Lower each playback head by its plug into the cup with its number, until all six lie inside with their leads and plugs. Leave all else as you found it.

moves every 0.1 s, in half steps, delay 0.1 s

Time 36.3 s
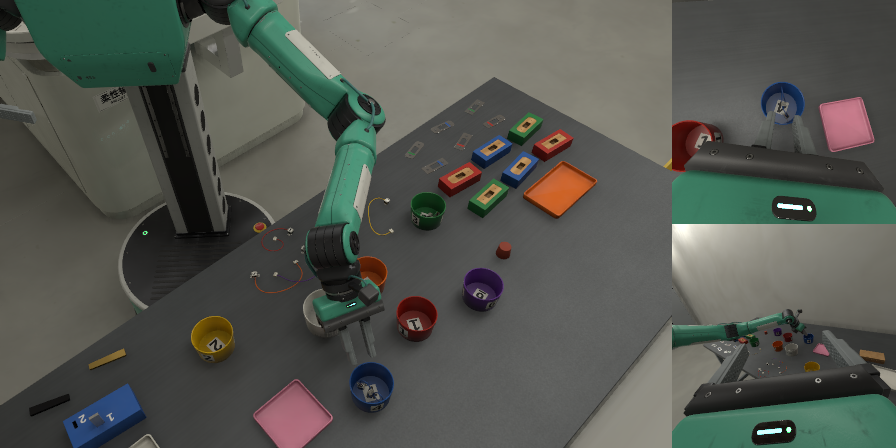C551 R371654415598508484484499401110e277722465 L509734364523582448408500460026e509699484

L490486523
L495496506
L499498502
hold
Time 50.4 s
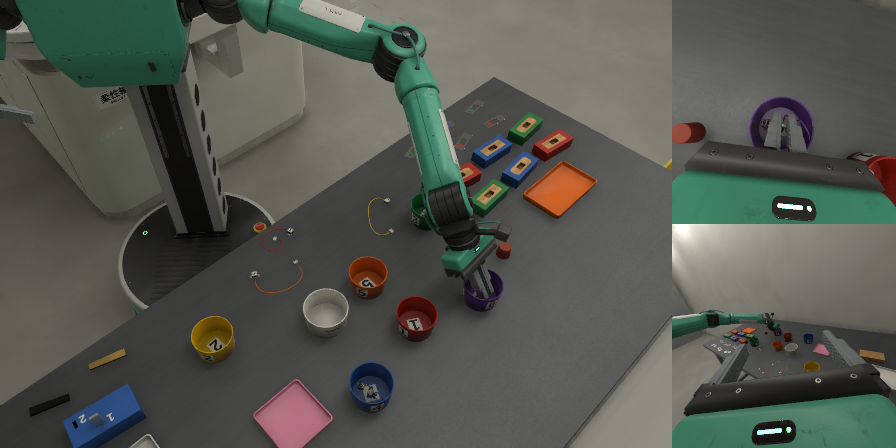C551 R371654415598508484484499401110e277722465 L574751406540583462432500427009e532678515

hold
hold
hold
L497496500500500500510
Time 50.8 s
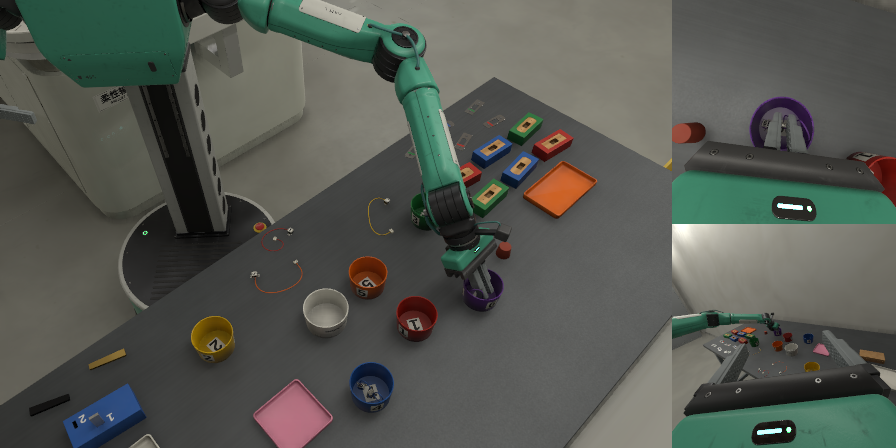C551 R371654415598508484484499401110e277722465 L574751406540583462432500427009e532678515

L497496500500500500508
hold
hold
L494486508
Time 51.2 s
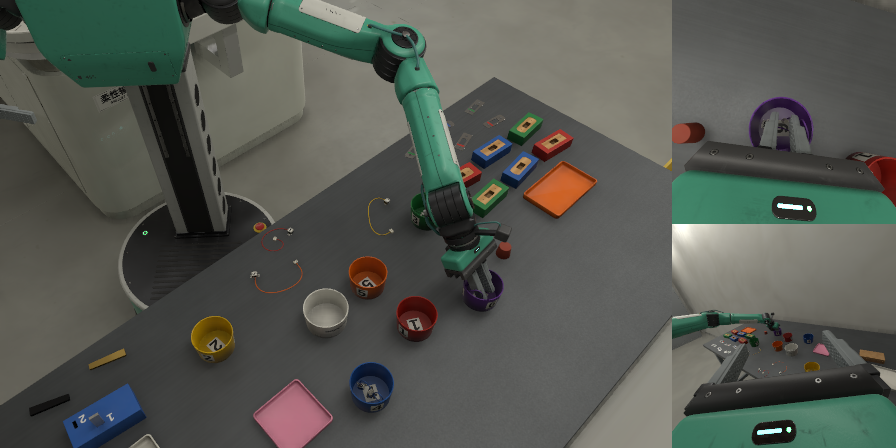C551 R371654415598508484484499401110e277722465 L574751405540583462432500427017e532678515

L484466518
L472444529498500499503
L460424537
L454424542500500500506
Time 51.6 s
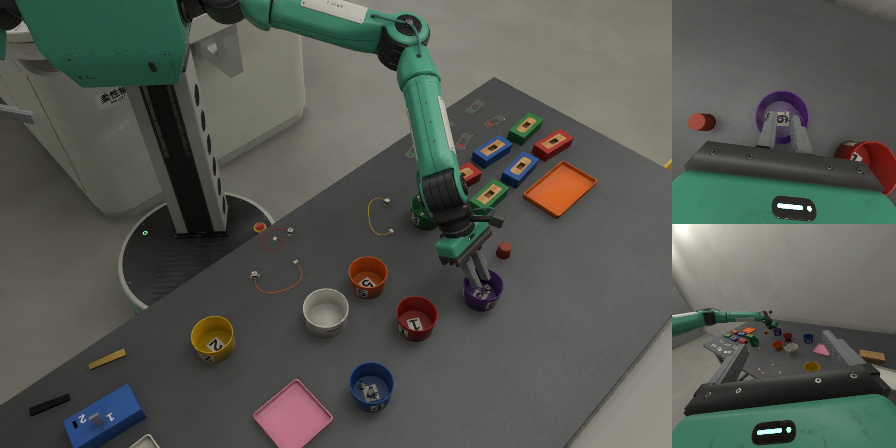C551 R371654415598508484484499401110e277722465 L569740411541583462432500427020e535672523

L452440544
L461462536
L479482519
hold
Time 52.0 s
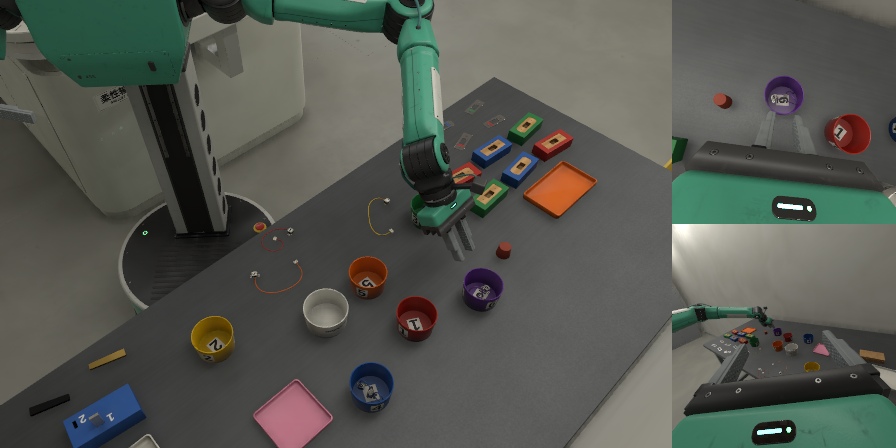C551 R371654415598508484484499401110e277722465 L562731417541583461431500427026e536666530

hold
hold
hold
hold
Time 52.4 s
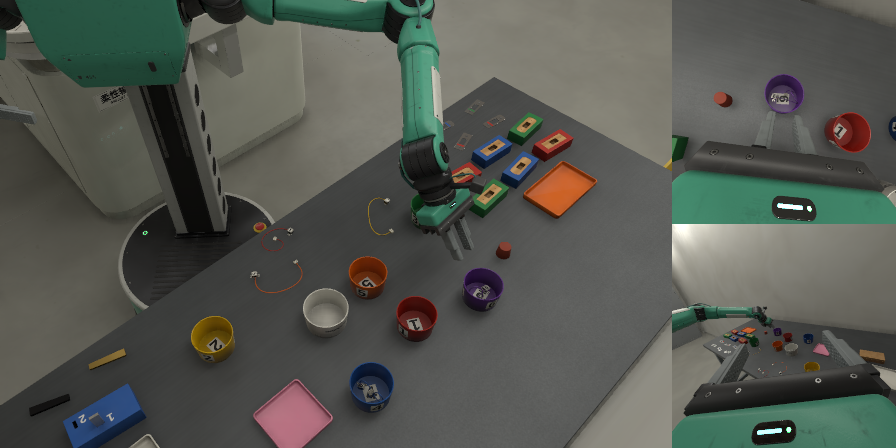C551 R371654415598508484484499401110e277722465 L562731417541583462432500427026e537665531

L499494502
hold
hold
hold
L522498466500500500474
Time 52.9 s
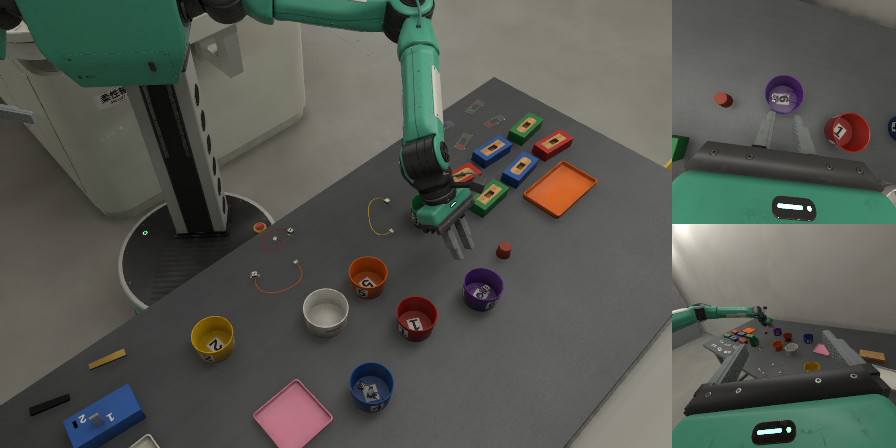C551 R371654415598508484484499401110e277722465 L562731417541583462432500427026e537665531

L545504434
L541526436502500501500
L525544459
L512542482
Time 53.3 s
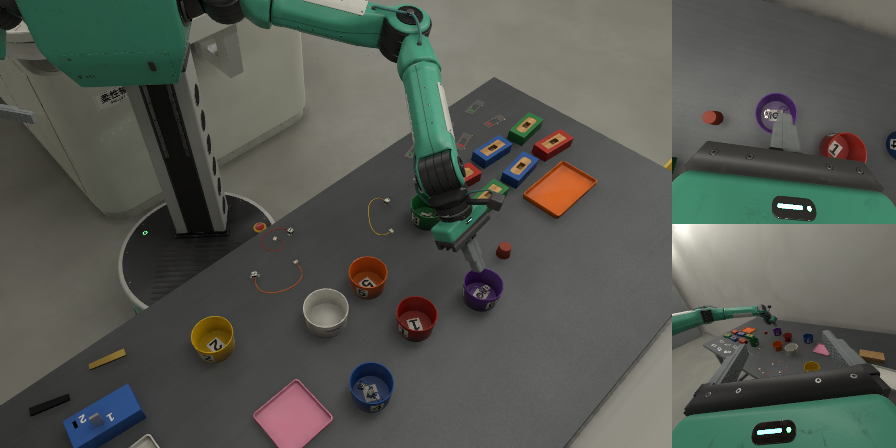C551 R371654415598508484484500401110e277722465 L569735406539584463431500427000e533674518

L503530500
L499524504
L499526504
L503526502
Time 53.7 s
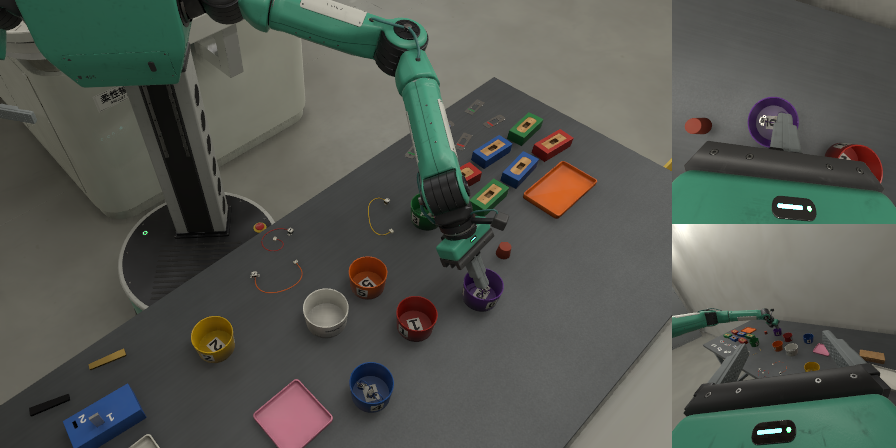C551 R371654415598508484484499401110e277722465 L571742405540584462432500427000e533676516

L506526505
L505524507
L502522507
L502516507
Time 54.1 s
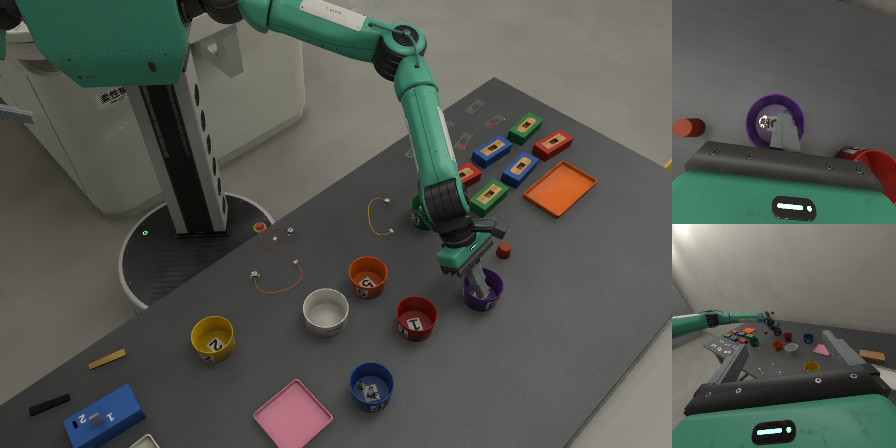C551 R371654415598508484484499401110e277722465 L572749405540584462432500427000e532679515

L502508504
hold
hold
hold
